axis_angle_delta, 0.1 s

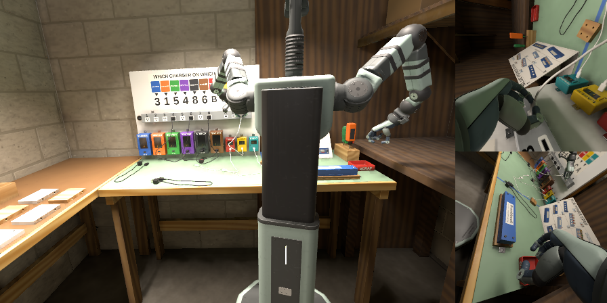R 330 -381 174, 0 0 -100, 42 91 0, 14, tips 14 21 90, 14 58 91, 5 37 62, -9 33 55. L 566 337 282, 59 15 -79, -25 97 0, 4, tips 15 -26 91, 16 -47 91, 6 -38 52, -8 -36 47. Base. Camera -885 -40 447, 92 31 -25, 30 -95 -5

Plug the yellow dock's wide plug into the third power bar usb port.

right position: 0.2 0.1 0.0; rotation: -0.47 0.88 -0.06 0.2; gripper: 1.4; thumb: 0.0 -0.1 0.0; index: 0.0 -0.1 0.0; middle: 0.0 0.0 0.0; ring: 0.0 0.0 0.0
left position: 0.8 0.5 -0.3; rotation: 0.19 -0.29 0.94 0.4; gripper: 0.0; thumb: 0.3 -2.5 -1.8; index: 0.5 2.1 -1.5; middle: 0.0 0.0 0.0; ring: 0.0 0.0 0.0
base: 0.0 0.0 0.0
